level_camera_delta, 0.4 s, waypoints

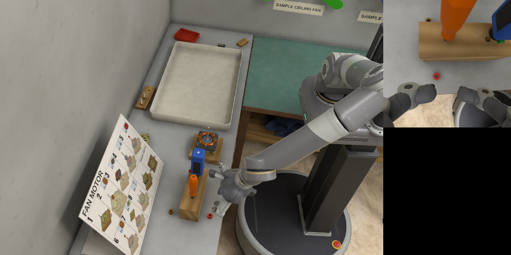R 128 1149 714, -36 91 19, 29 -8 95, 28, tips 0 -27 158, 30 124 157, 0 25 160, -30 125 156. Camera 1255, 2 74 67, 100 -3 0

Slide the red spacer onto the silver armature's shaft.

R495531483499510499501t500500500i500500500m500500500r500501499
